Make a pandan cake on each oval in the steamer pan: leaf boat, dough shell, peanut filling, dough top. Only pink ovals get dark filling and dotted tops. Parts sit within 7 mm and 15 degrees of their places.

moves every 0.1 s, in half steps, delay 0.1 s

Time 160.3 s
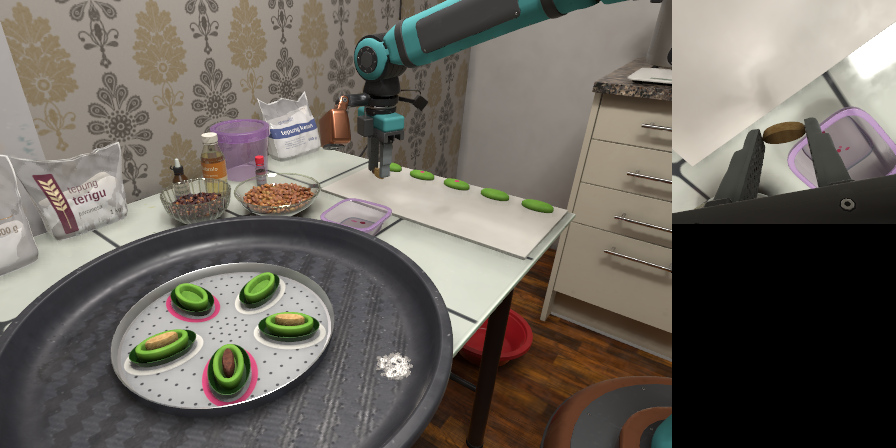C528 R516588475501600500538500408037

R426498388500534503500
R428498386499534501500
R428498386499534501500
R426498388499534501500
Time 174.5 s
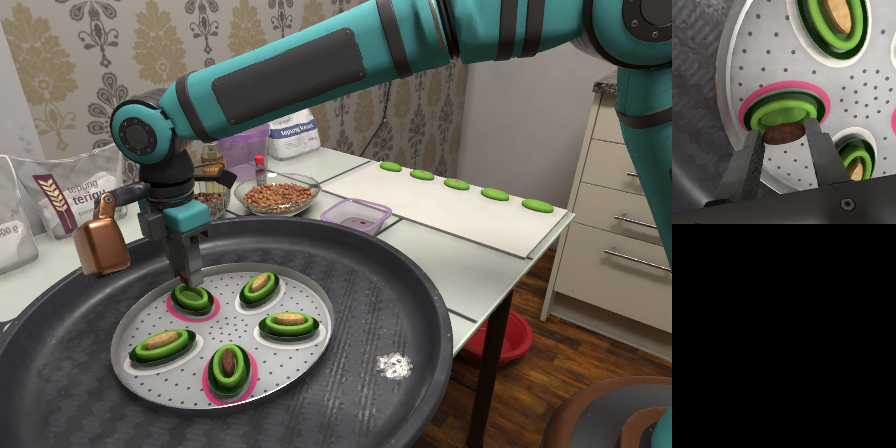C528 R440596396501600500576499435036

hold
hold
R501508499500502503500
R501518499500504503500
R501526499
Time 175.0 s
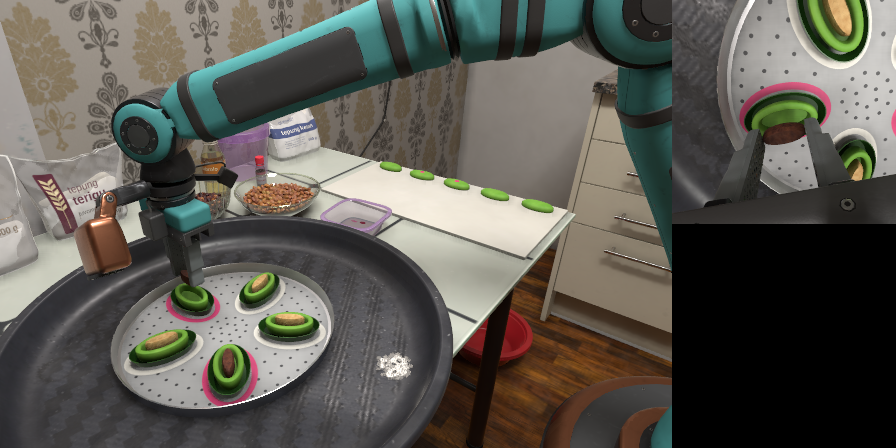C528 R440597396500600500576500435036

R501526499500504500500
R501520499
R503512500
hold
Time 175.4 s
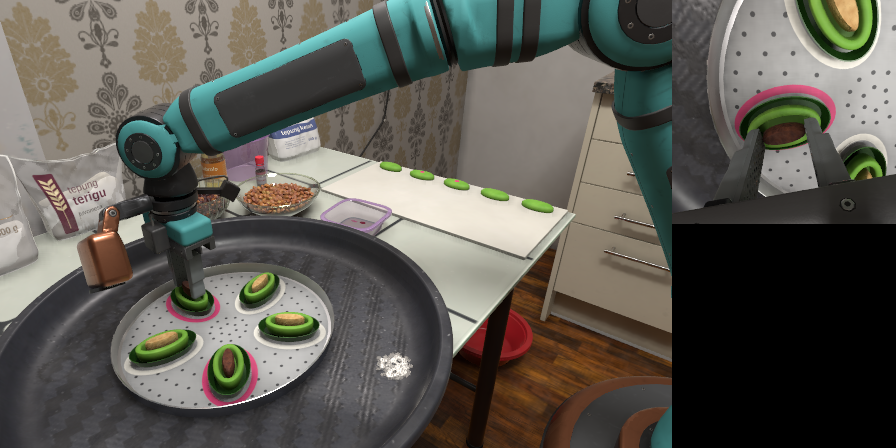C528 R440602395500600500574500433036

R501498501500500500517
hold
hold
R503498500
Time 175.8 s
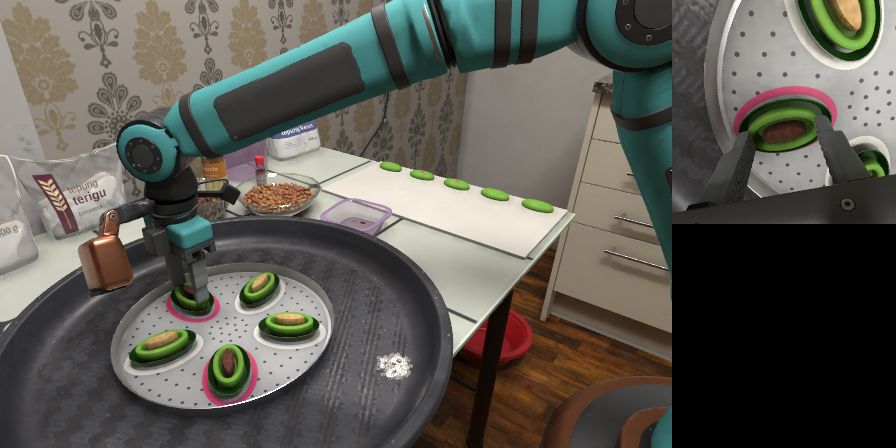C528 R440603395500600500574500433053

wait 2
R503486500
R504472501
R514448506499504501500
R528434514499508501500
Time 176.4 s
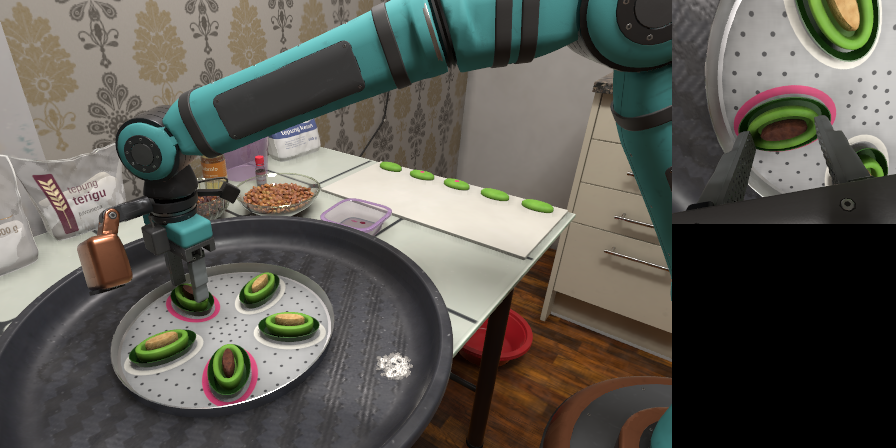C528 R440600395500600500574500433053

R561434530500516500500
R590448546500524500500
R613468555500528500500
R618482558500530500496
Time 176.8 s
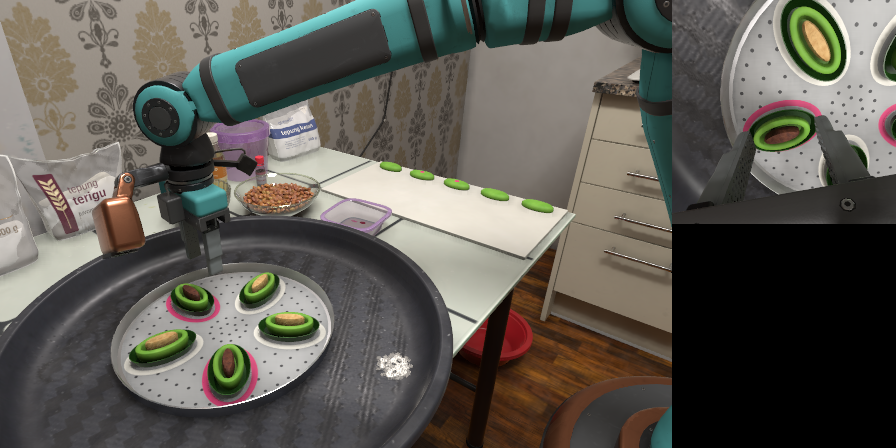C528 R451590401500600500567500425053

R620492559500532500500
R621496561500532500500
R621496561500532500500
R622496559501532499500
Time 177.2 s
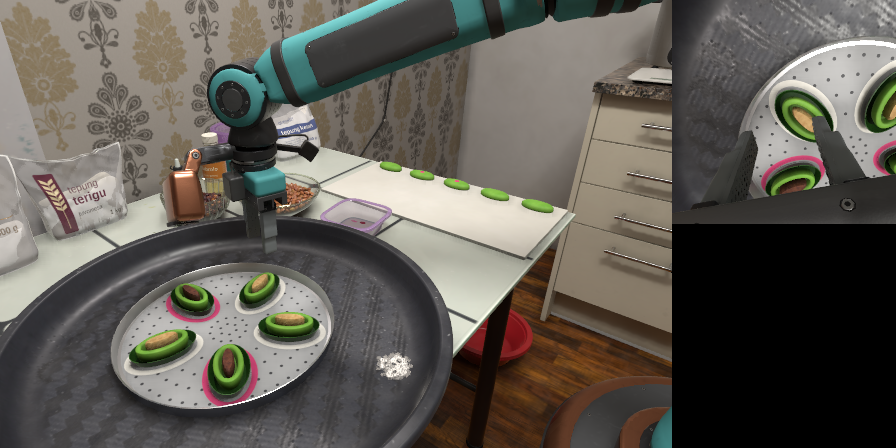C528 R472589411499600499551500414049

R621498558501532499500
R621498561501532499500
R621498561500532500500
R621496561500532500500
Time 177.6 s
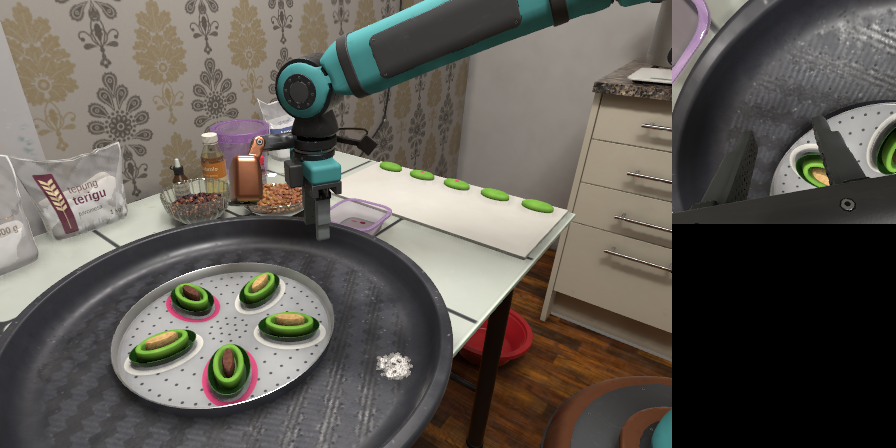C528 R493589422500600500533500406049

R621496558500532500500
R620496559501532499500
R620498559501532499500
R620498559501532499500
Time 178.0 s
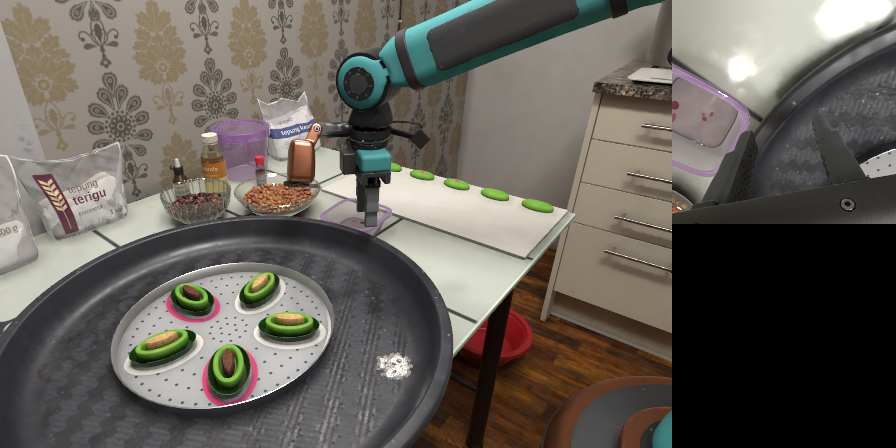C528 R515589432499600499513500401049

R621498558501530499500
R620496559501532499500
R620498559501532499500
R620498559501532499500
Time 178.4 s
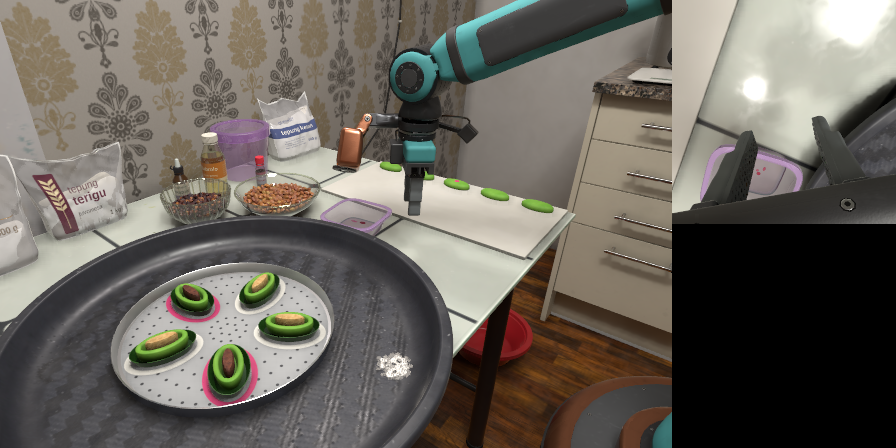C528 R536589443499600500494500400049

R620498559501530499500
R620498559501530499500
R621496561501532499500
R621498558501532499500
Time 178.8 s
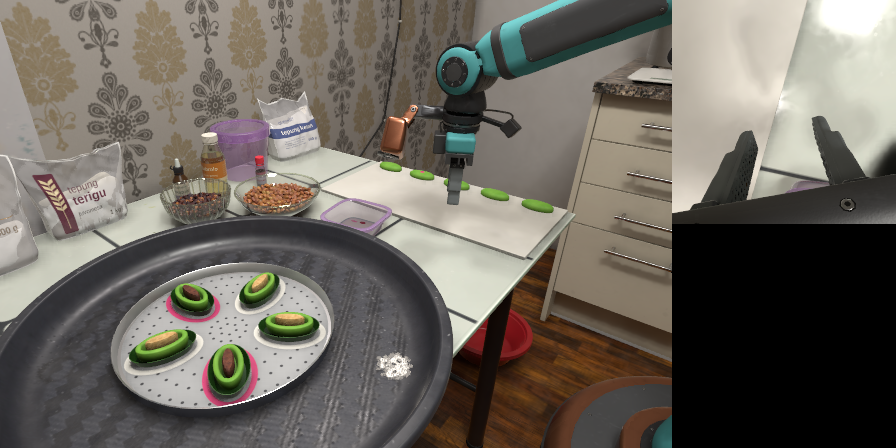C528 R557589453499600500475500403049

R620496559501532499500
R620496559501532499500
R621498561501532499500
R621498561501532499500
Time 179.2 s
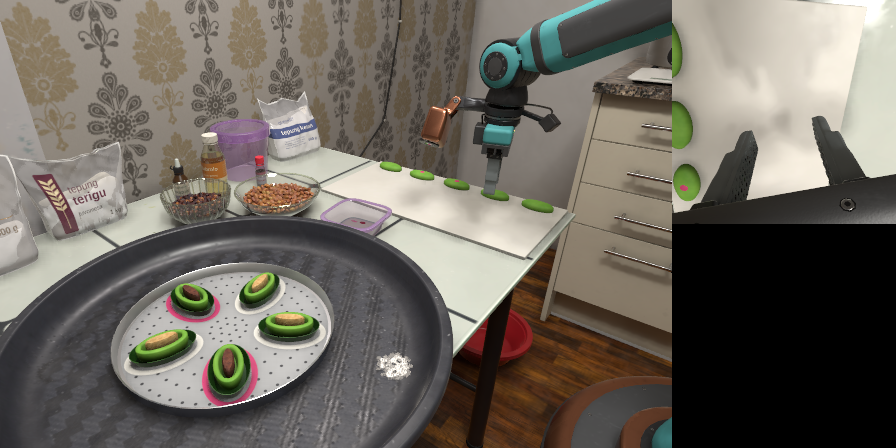C528 R578589463499600500456499410049

R620504559501530499500
R614512556501530499500
R594530548501524499500
R572542536500518497500
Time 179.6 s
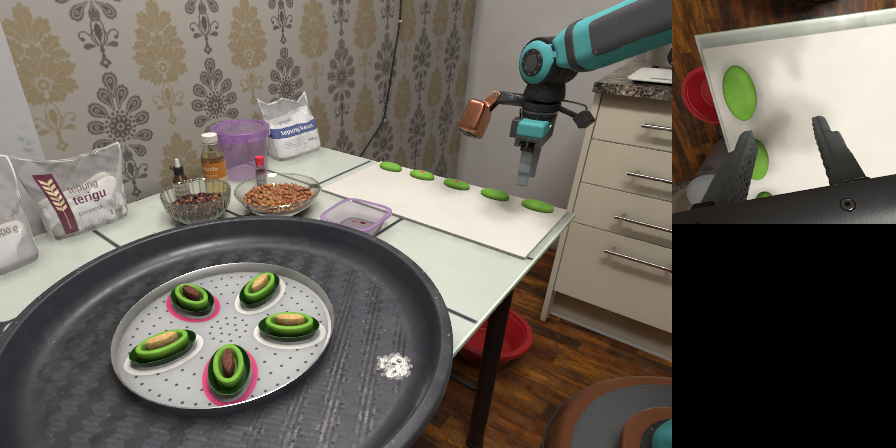C528 R599591473499600500439499420049

R542542520500510497500
R521534510
R506518503
hold
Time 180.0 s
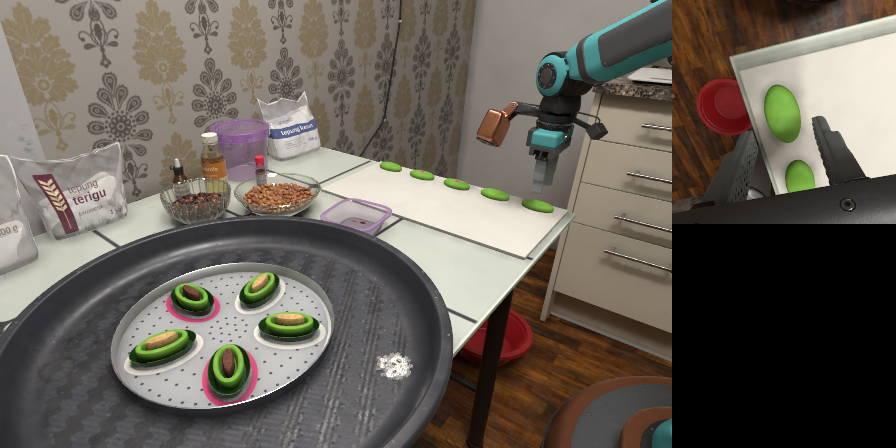C528 R606598477500600500434499424049

hold
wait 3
R500498497
R499498496
hold
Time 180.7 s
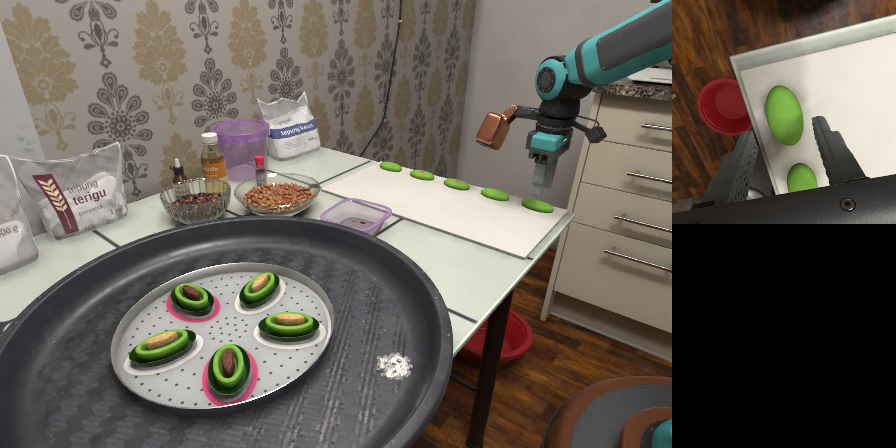C528 R606599477500600500435500424049

hold
hold
R500510497
R500524497501502499500
R501536499
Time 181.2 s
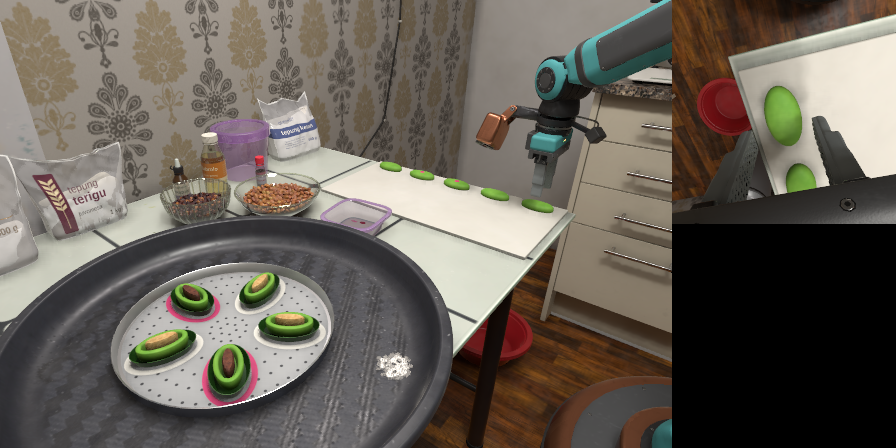C528 R606600477500600500435500424049

R500536500
R500532500501502501500
R501524499501502501493
R500516497
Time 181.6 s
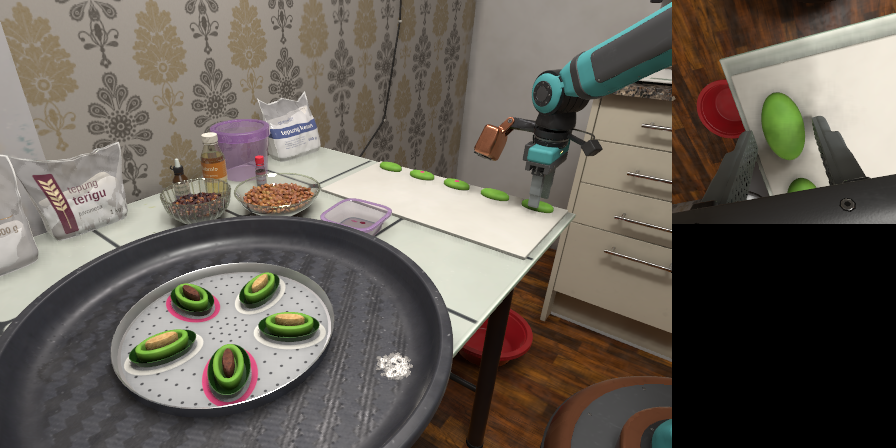C528 R606606477500600501433501425048

R500508497500500500500
hold
hold
R501498499500500500491
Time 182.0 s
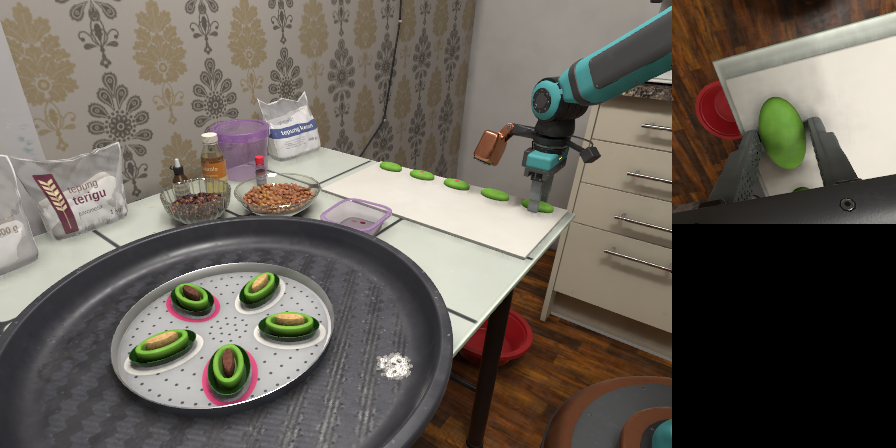C528 R606608477500600500433500425042

hold
R501498499500500500492
hold
hold
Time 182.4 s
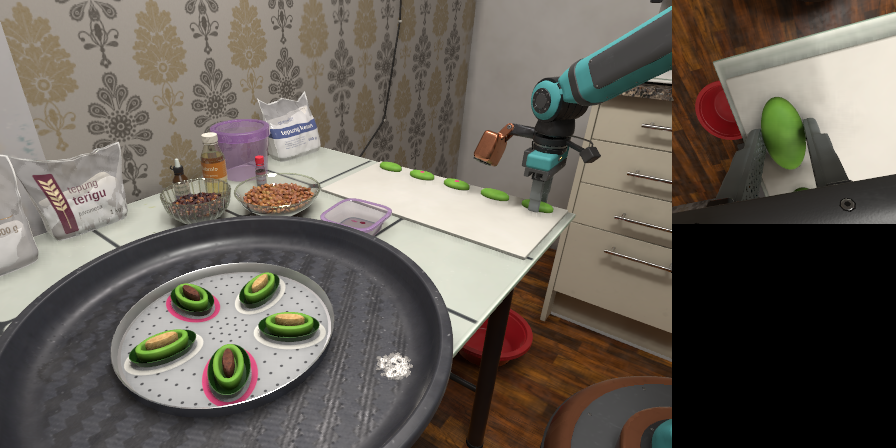C528 R606608477500600500433500425033

hold
hold
R500486497
R500472497
R497446494
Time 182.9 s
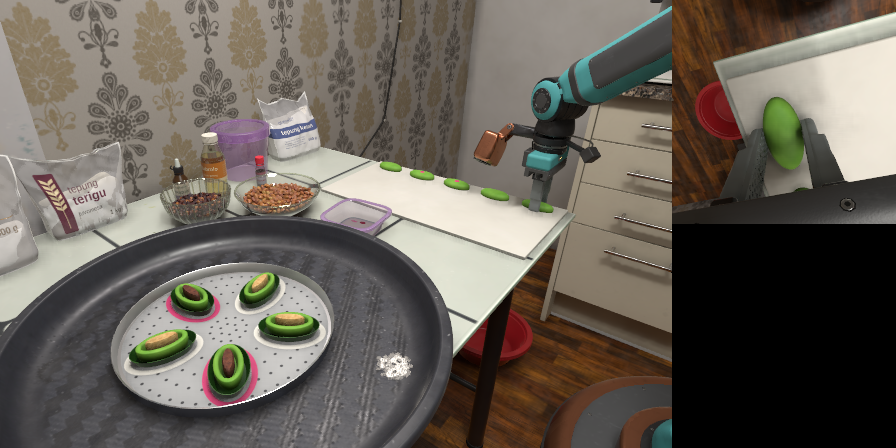C528 R606607477500600500433500425031

R489426489500498500500
R466414471500494500500
R441420451500490500500
R417444433500488500500
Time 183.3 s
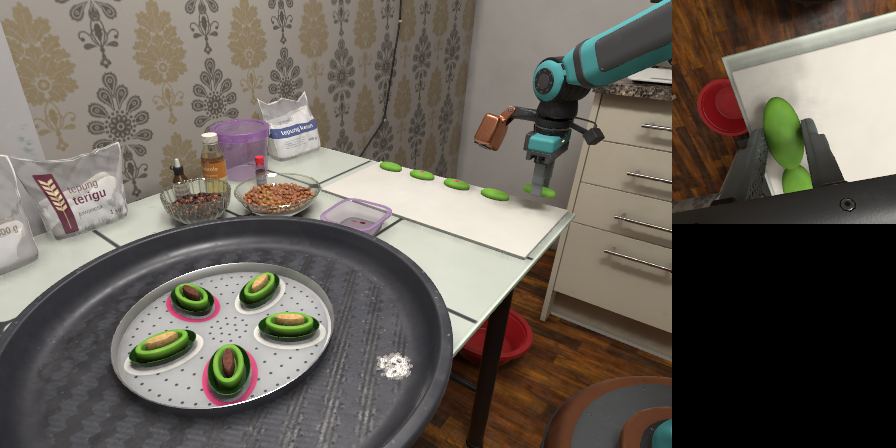C528 R602595475500600500435500424031

R403468421499486501500
R396488417499484501500
R395496415499484501500
R396498417500484503500
